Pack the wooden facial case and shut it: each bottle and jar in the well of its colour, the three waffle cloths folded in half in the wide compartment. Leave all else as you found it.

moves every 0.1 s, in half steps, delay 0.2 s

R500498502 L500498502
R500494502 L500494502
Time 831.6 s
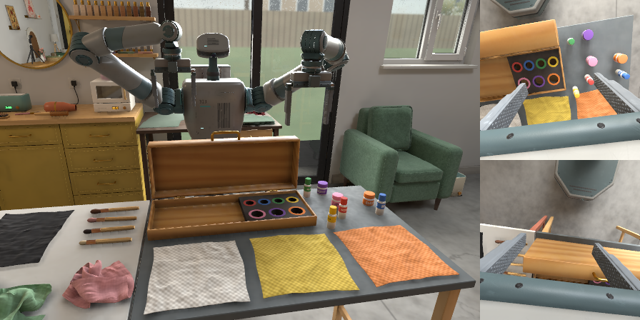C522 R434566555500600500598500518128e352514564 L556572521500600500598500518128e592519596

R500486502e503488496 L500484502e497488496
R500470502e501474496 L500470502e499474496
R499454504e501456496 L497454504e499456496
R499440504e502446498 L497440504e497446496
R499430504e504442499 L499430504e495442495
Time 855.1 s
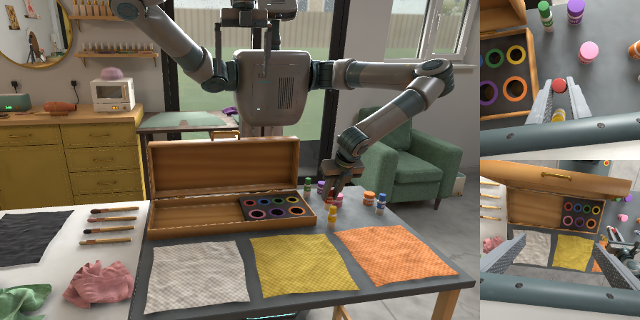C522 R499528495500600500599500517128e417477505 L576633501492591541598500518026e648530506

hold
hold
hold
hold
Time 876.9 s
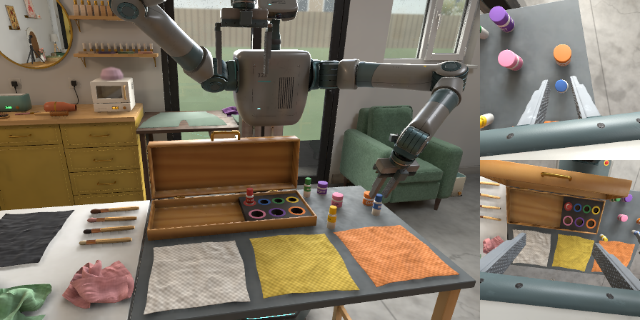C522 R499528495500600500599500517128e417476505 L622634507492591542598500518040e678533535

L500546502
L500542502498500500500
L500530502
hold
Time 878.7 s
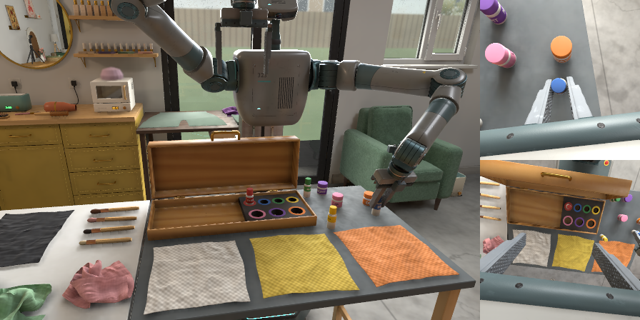C522 R499528495500600500599500517128e417476505 L622644507492591541598500518026e677539534

L500482502
L500482502
L498482502
L498482502
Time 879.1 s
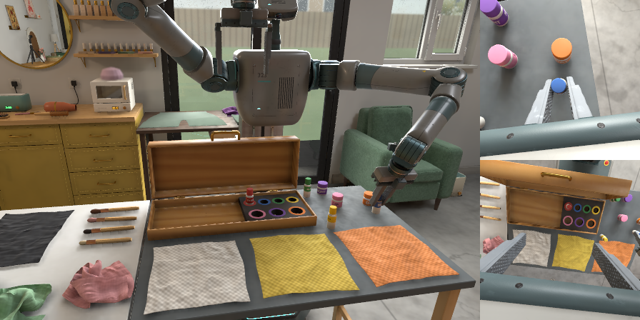C522 R499528495500600500599500517128e417476505 L622642507492591541598500518026e677538534

L498482500
L500482500
L500482502
L500484502e500488500
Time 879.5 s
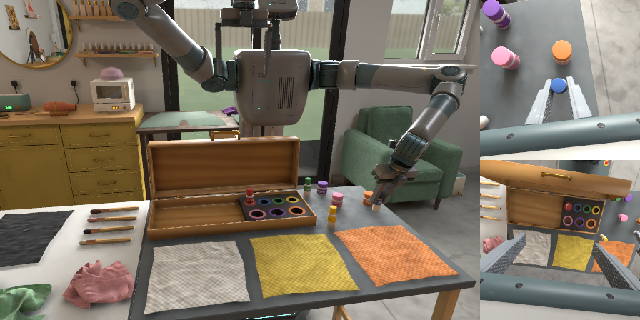C522 R499528495500600500599500517128e417476505 L622639507492591541598500518026e677537535

L498484502e497486496
L498482502e497490496
L498482502e500490500
L500482502
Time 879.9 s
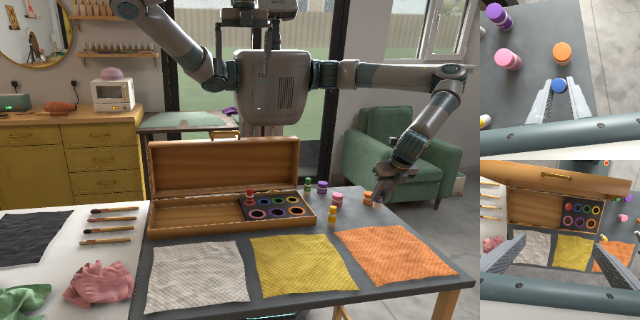C522 R499528495500600500599500517128e417476505 L623637507492591541598500518026e678535535

L500484502
L500482502
L498482502
L498482502
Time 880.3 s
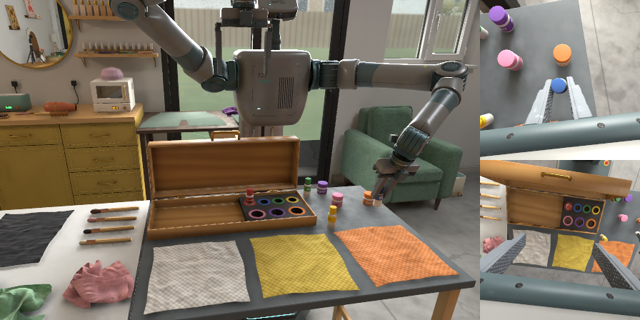C522 R499528495500600500599500517128e417476505 L622634507492591541598500518026e678533536

L498482502
L500482502
L500482502
L500484502
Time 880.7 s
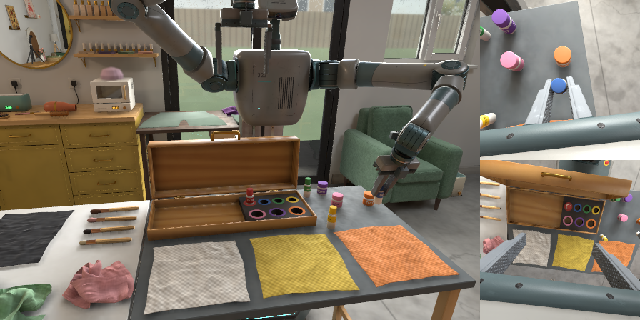C522 R499528495500600500599500517128e417476505 L622632507492591541598500518026e678532536

hold
hold
hold
hold
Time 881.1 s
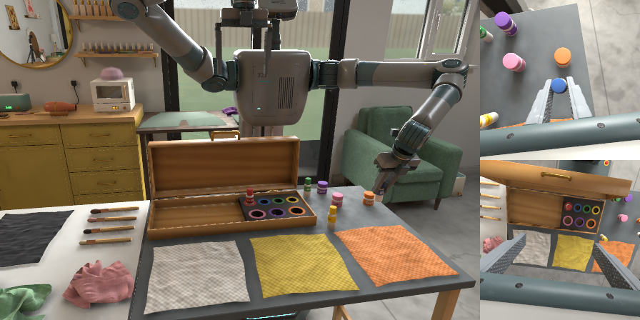C522 R499528495500600500599500517128e417476505 L622629507492591541598500518026e678531537

L496498502
L492498501
L486498498
L480498498
L474498497
L468498498
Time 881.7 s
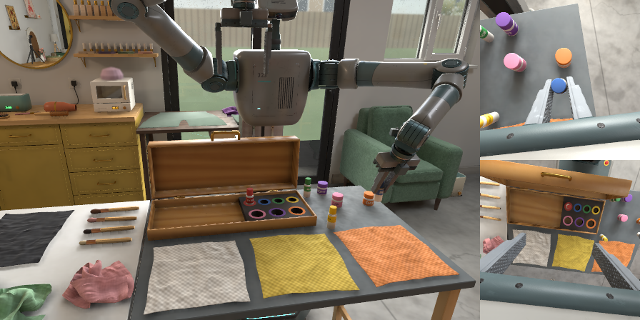C522 R499528495500600500599500517128e417476505 L622629507492591541598500518026e678531536

L462498497
L456498497
L448498496e474496465
L442498497
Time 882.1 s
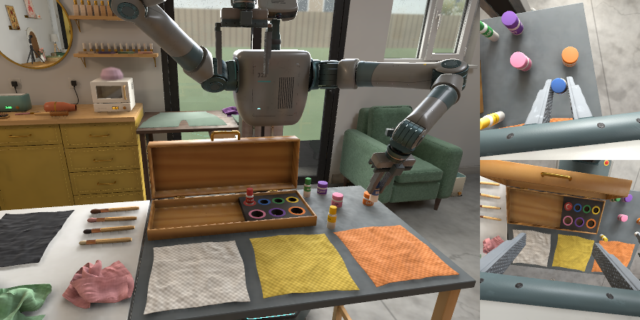C522 R499528495500600500599500517128e417476505 L617629506493591541598500518026e676532533

L438496497
L434498496
L430498496
L428498497
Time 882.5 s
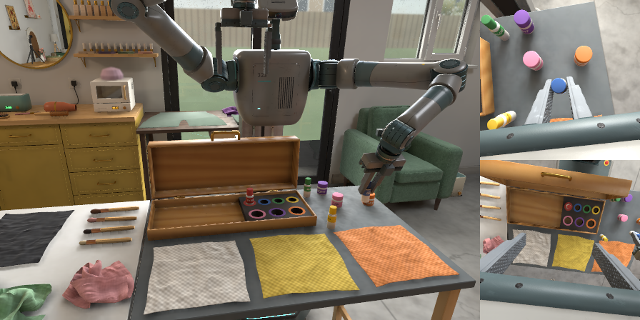C522 R499528495500600500599500517128e417476505 L609629505493591542598500518026e672531528

L426498499e457500455
L425498501
L425498501
L425496501
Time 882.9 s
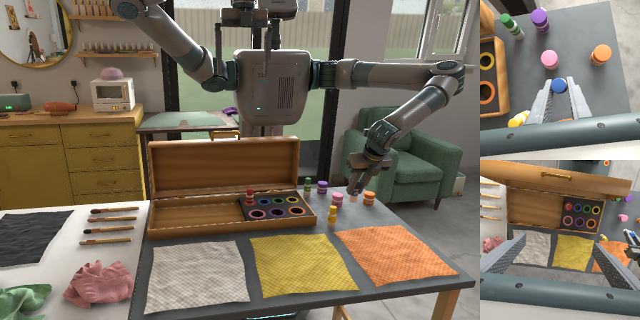C522 R499528495500600500599500517128e417476505 L597629505493591541598500518026e666532521

L427498501
L427498501
L427498501e445506457
L425498503e446504459
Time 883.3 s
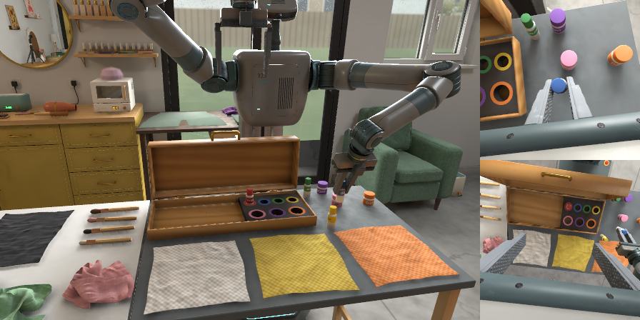C522 R499528495500600500599500517128e417477505 L586629504493591541598499518026e658532514

L425498503e443500459
L427498505
L427498505
L429500507
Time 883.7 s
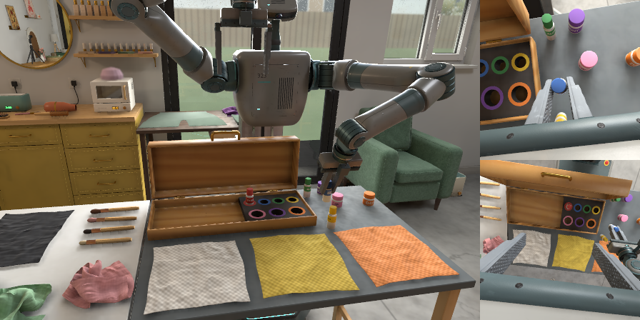C522 R499528495500600500599500517128e417476505 L574629504493591542598499518026e650533507

L428500509
L428500513
L428500513
L428500515
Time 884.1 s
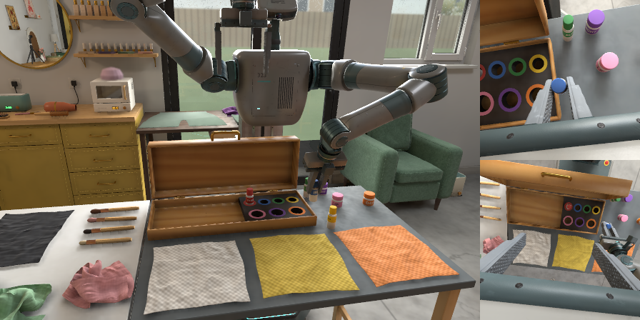C522 R499528495500600500599500517128e417476505 L562629505493591542598499518026e641534501

L428500515e439506472
L428502515e437506472
Re502502496 L430502516e435504474
L430504516
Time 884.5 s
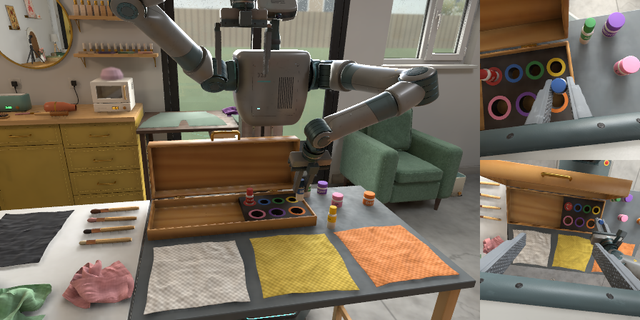C522 R499528495500600500599500517128e417476505 L550630507493591542598500518026e631535497

L431508518
L431508518
L433510520
L435510520
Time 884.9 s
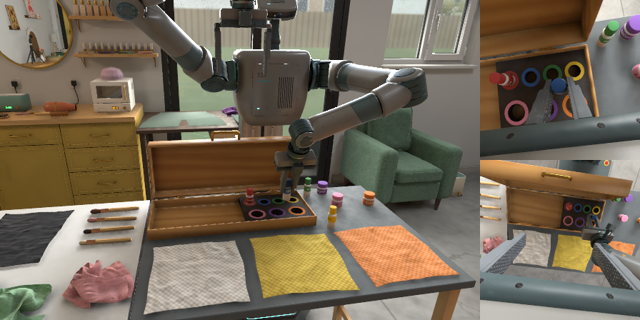C522 R499528495500600500599500517128e417476505 L539631509493591541598499518026e621536493

L441510519
L448508516
L458506515
L466506514
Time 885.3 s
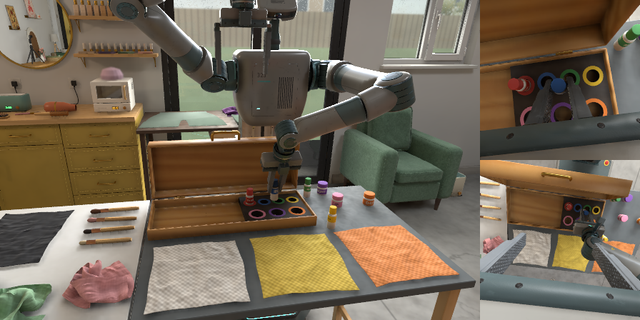C522 R499528495500600500599500517128e417476505 L528632512493591542598499518026e611539490

L474504511
L483502508
L489500505
hold
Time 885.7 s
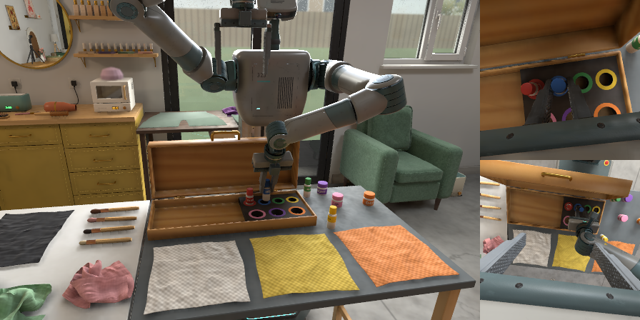C522 R499528495500600500599500517128e417476505 L522634514493591541598500518026e605540489

hold
hold
hold
hold
L504498502
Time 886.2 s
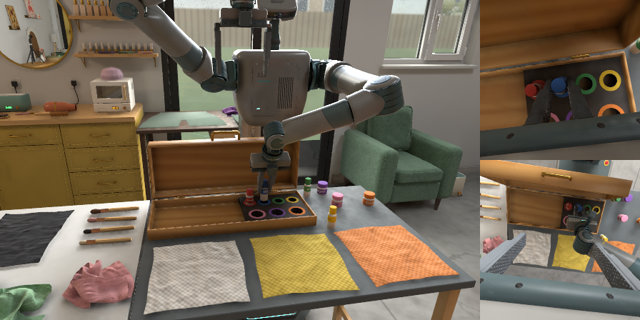C522 R499528495500600500599500517128e417476505 L520634514493591541598500518026e604541489

hold
L506498503
hold
hold
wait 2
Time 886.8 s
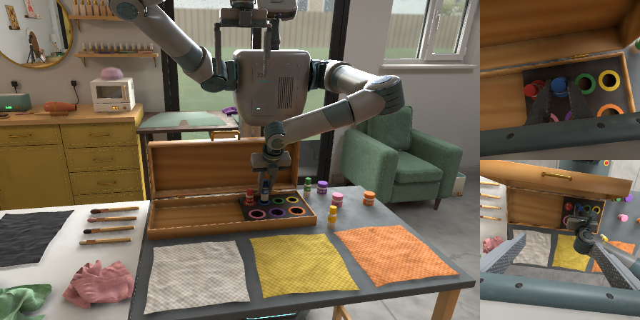C522 R499528495501600500599500517128e417476505 L521634514493591541598500518026e604541489

L500502502
L500506502
L500510502
L502512502e496504500
L502512502
L502512502
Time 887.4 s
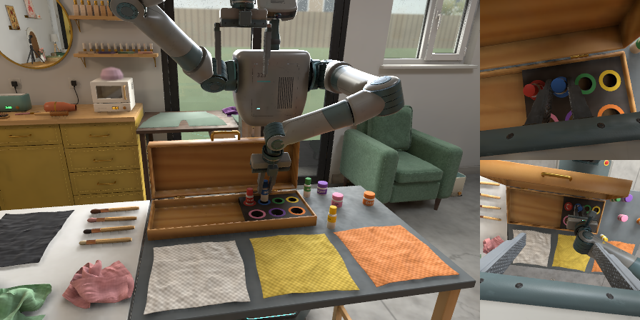C522 R499528495501600500599500517128e417476505 L521635514493591542598500518026e604541489

L502514502
L502514502
L502514502
L502512502
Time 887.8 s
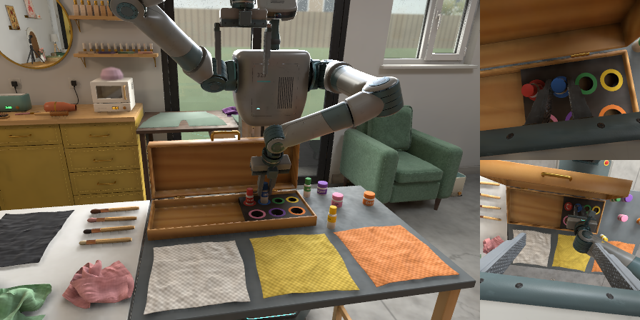C522 R499528495501600500599500517128e417476505 L521637514492591542598500518026e603542489

L502512502
L502514502
L502514502
L500514502
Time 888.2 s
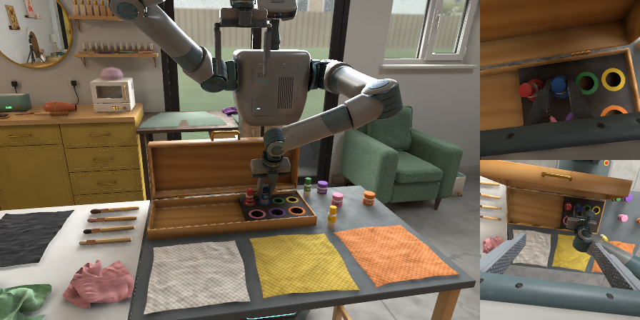C522 R499528495501600500599500517128e417476505 L521640514493591542598500518026e603544489

L500510502
hold
L502498502
hold
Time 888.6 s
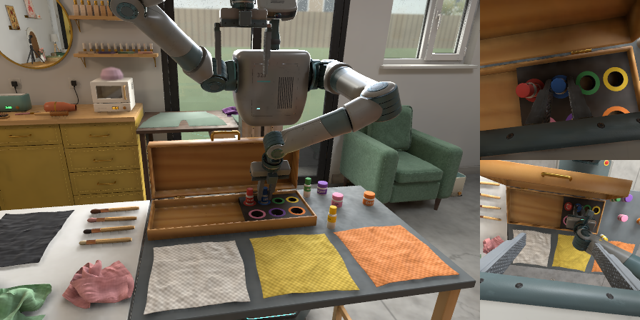C522 R499528495500600500599500517128e417476505 L521642514493591542598500518026e603545489

hold
hold
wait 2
L502498502500500500510
L502498502498500500508
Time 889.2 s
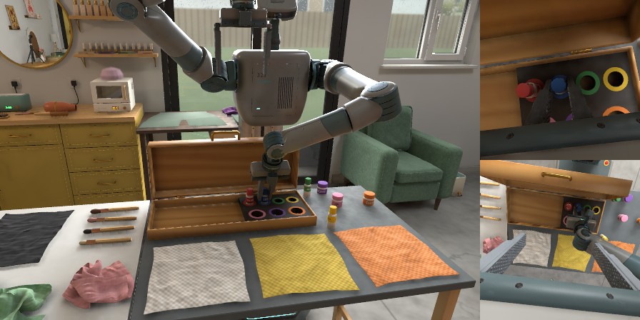C522 R499528495501600500599499517128e417476505 L521642514493591541598500518026e603546489

hold
hold
hold
hold
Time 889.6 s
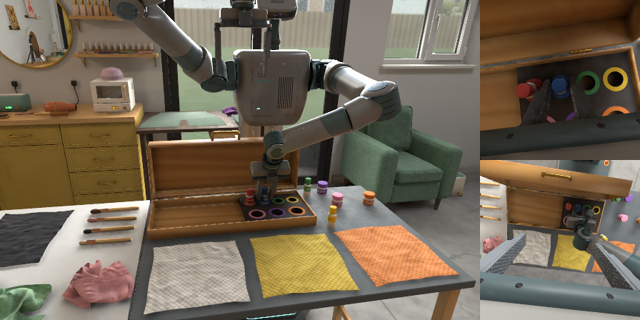C522 R499528495501600500599500517128e417476505 L521642514493591541598500518034e603545489

L500488502
L500472502
L500450502
L506432503
L527420507502500500500
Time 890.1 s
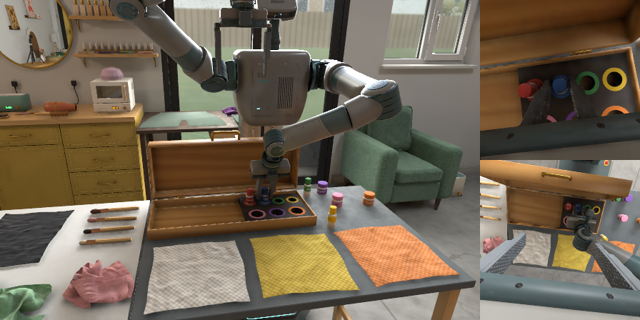C522 R499528495501600500599500517128e417476505 L520640514493591541598500518034e603544489

L553420510
L580438518e578456518
L596464524500502500503e592466521
L607486531e599478528
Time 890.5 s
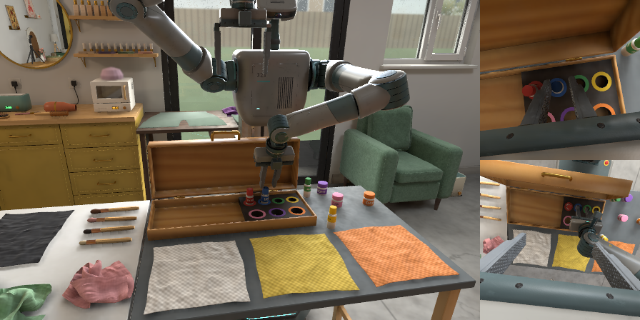C522 R499528495501600500599499517128e417476505 L525628515493591541598500518034e608537489

L613496536e605490535
L618502540502500500500e608492541
L616500544
L609502547
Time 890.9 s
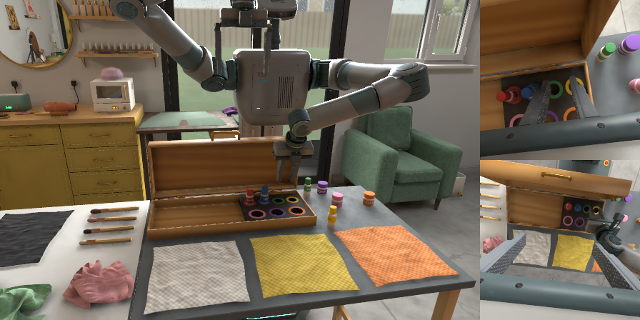C522 R499528495501600500599499517128e417476505 L542625519492591541598500518037e623532494

L598508552502500500503
L582518558
L565526560
L544528554
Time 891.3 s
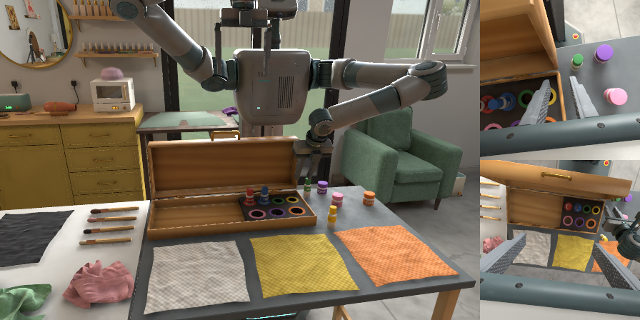C522 R499528495501600500599499517128e416476505 L559626527492591542598501518037e640531501

L529524542e517512512
L515514526e505504505
Le502504502
hold
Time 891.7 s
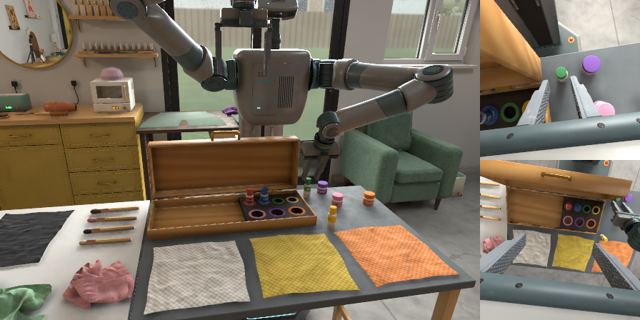C522 R499528495500600500599500517128e417476505 L566630535492590542598501518040e649534506

hold
hold
hold
hold
hold
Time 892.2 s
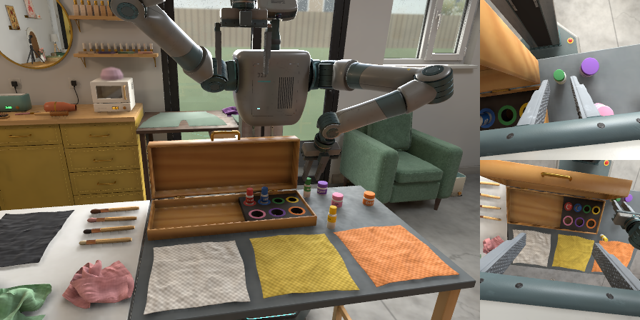C522 R499528495500600500599500517128e417476505 L567631535492590542598500518040e649535507

hold
hold
L500500502
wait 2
L500504502
L499510506
L499518510
L498526514
L498534518
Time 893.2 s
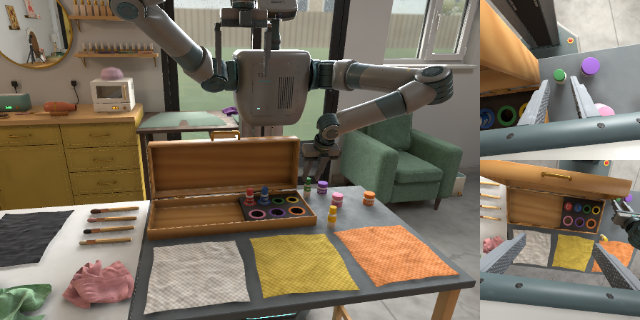C522 R499528495500600500599500517128e417476505 L567632536492590542598500518040e649535506

L498542520
L497546522
L497544522e487534494
L498536518
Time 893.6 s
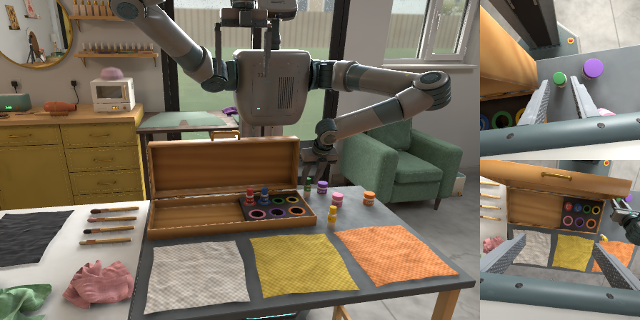C522 R499528495500600500599500517128e417476505 L566638538492590542598500518040e648540506

L498526514
L499514510
hold
L500502504
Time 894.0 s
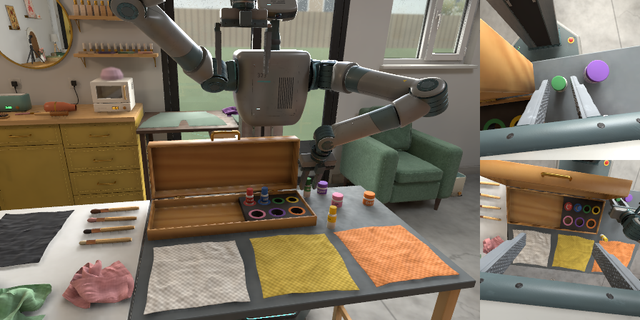C522 R499528495500600500599500517128e417476505 L566643541492590542598500518040e647544505

L500500502500502500480
hold
hold
hold
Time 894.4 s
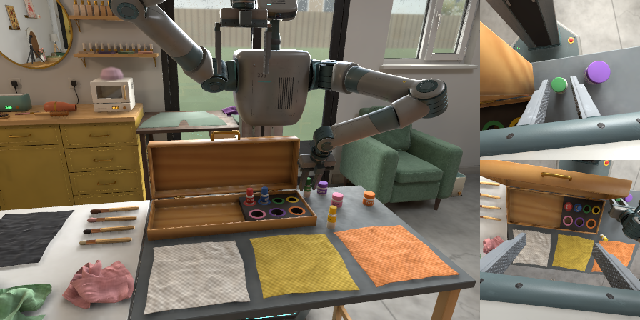C522 R499528495500600500599500517128e417476505 L566644541492590542598500518028e646545505

hold
L502498502498500500492
hold
hold
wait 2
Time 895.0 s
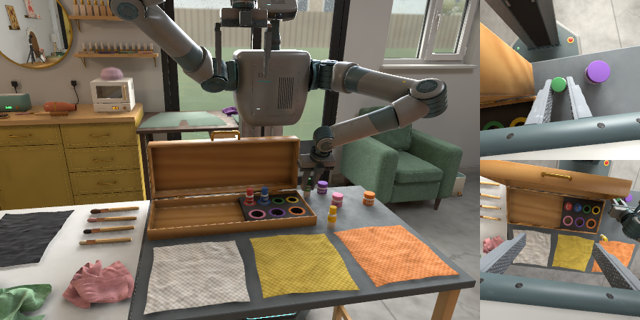C522 R499528495500600500599500517128e417476505 L566644541492591542599500517026e646545505

L500496500
L500492500
L500488498
L500486500
L500484498
L500484498
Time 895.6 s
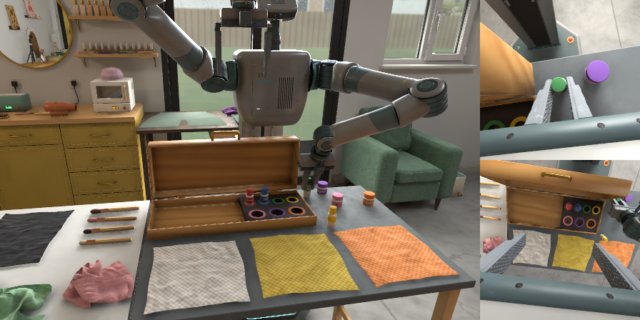C522 R499528495500600500599500517128e417476505 L566643541493591542599500517026e646545505

L500484498
L500484498
L500484496
L502484496
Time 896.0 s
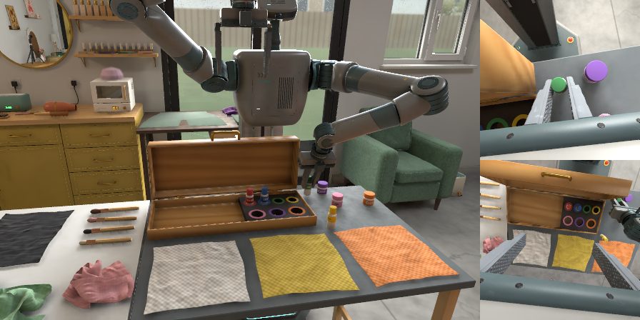C522 R499528495500600500599500517128e417476505 L566641540493591542599500517026e647543505

L502484496
L502484496
L500484496
L500484496
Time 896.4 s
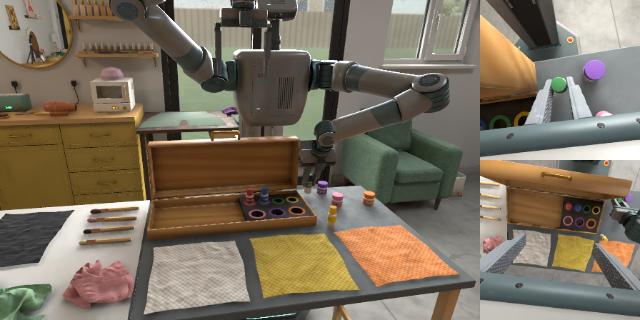C522 R499528495500600500599500517128e417476505 L566639539493591542599500517026e647541505

L500484496
L500484496
L503484494
L503486494
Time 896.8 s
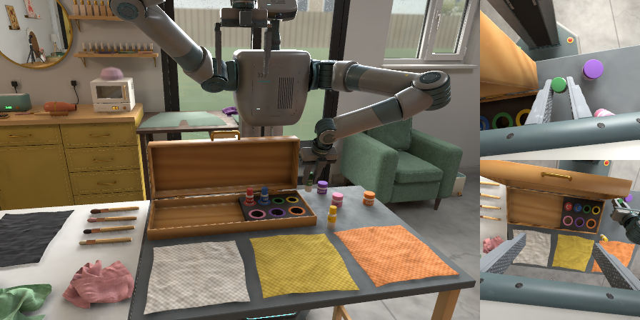C522 R499528495500600500599500517128e417476505 L566636538493591542599500517026e648539506

L503486494
L501486494
L501486494
L501486494e500484500
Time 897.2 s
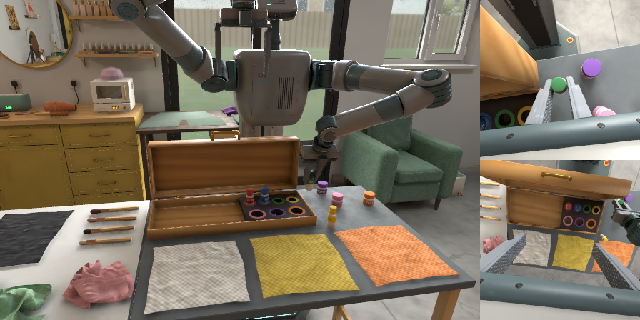C522 R499528495500600500599500517128e417476505 L566634537493591542599500517026e648537506

L503486494
L503486494
L503488494
hold
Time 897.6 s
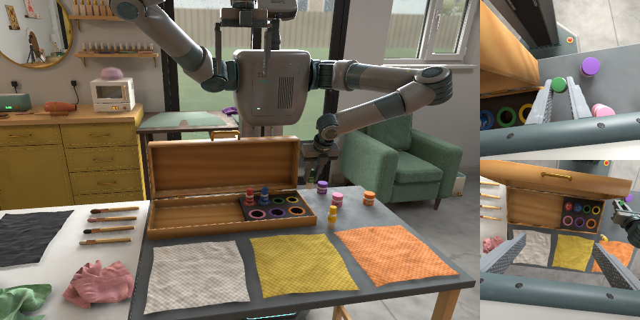C522 R499528495500600500599500517128e417476505 L567632536493591542599500517026e648535506

L500494498
hold
hold
hold
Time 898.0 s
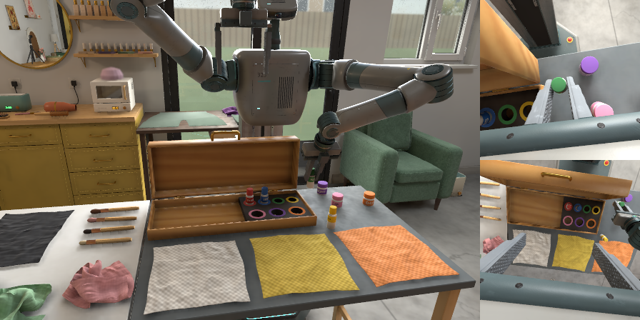C522 R499528495500600500599500517128e417476505 L567631535493591542599500517026e649534506

L498498500
L497498496
L493498489
L492498483
L488498478
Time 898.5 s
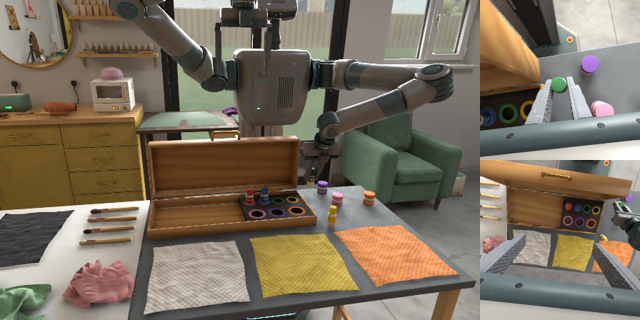C522 R499528495500600500599500517128e417476505 L567630534493591542599500517026e649534506

L485498474
L480498469
L474498467
L466498466
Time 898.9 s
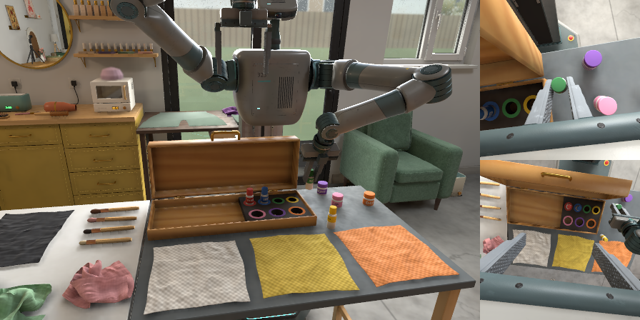C522 R499528495500600500599500517128e417476505 L565630530493591542599500517026e647534505

L458500467
L447500469e449504472
L441500471e441502469
Re502504496 L435500472
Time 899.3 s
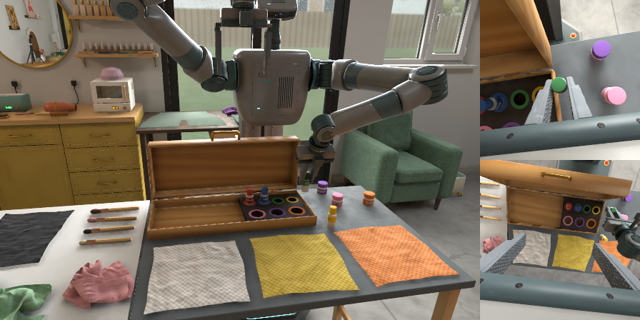C522 R499528495500600500599500517128e417476505 L559630525493591542599500517026e642534502

L432502476
L432506482
L433506486
L439510489e440510477
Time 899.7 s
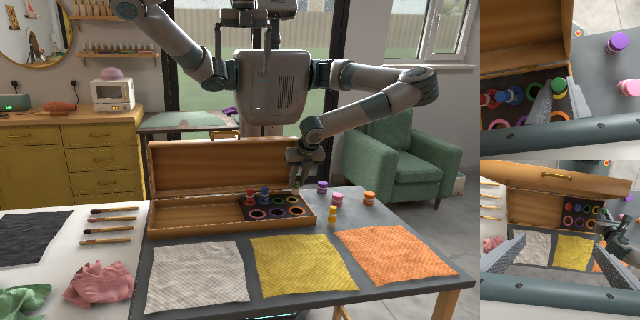C522 R499528495500600500599500517128e417476505 L549631520493591542599500517026e632535497

L447512492
L455512493
L464510496
L472508497
